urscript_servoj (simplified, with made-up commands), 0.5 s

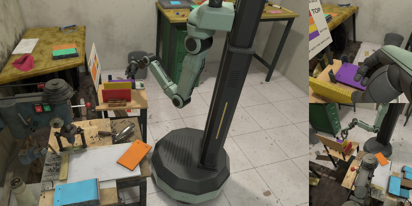R joints 32 3 123 1 -79 47, 558 -244 672, 49 23 -84, 39 -92 -3, 21, tips 19 36 148, 30 76 150, 8 76 149, -13 48 79. Torso joints 379. Base. Camera 60 1142 1561, 16 -77 -62, -97 -23 3
servoj([0.5606, 0.0502, 2.1451, 0.0184, -1.3839, 0.8231])
rq_move(208)
set_thumb([0.019, 0.036, 0.148])
set_index([0.030, 0.076, 0.150])
set_middle([0.008, 0.076, 0.149])
set_ring([-0.013, 0.048, 0.079])
set_torso([0.379])
set_base([0.000, 0.000, 0.0000])

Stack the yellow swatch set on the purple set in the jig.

servoj([0.2907, 0.3128, 1.9888, -0.3578, -1.7315, 0.8587])
set_index([0.030, 0.075, 0.150])
set_ring([-0.013, 0.049, 0.079])
set_base([0.000, 0.000, -0.0005])
